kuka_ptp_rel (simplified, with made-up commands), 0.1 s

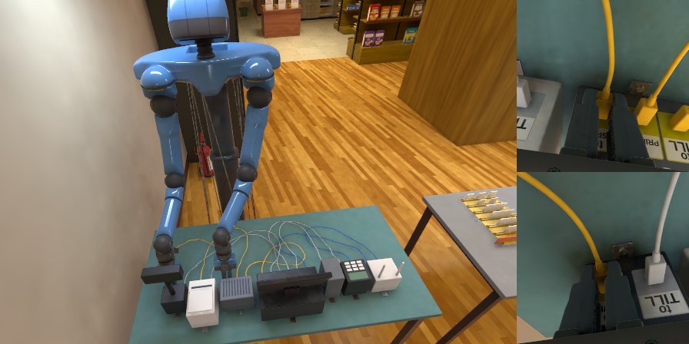R joints 6 15 65 3 -59 -7, 584 -262 48, 37 0 -93, 0 100 0, 11. L joints -28 27 47 -12 -56 33, 583 -14 50, 37 0 -93, 0 100 0, 14. Torso joints 835. Base. Camera 1208 115 1195, -76 5 -64, 10 99 -5

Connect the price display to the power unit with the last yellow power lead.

R: PTP_REL {A1 -0.14, A2 2.27, A3 -4.90, A4 0.06, A5 2.61, A6 0.02}
R: GRIP(0.0)
L: PTP_REL {A1 0.43, A2 3.06, A3 -6.83, A4 -0.77, A5 3.64, A6 0.57}
L: GRIP(0.0)
SET_base({forward 0.7, left 0.0, turn_left 0.04})
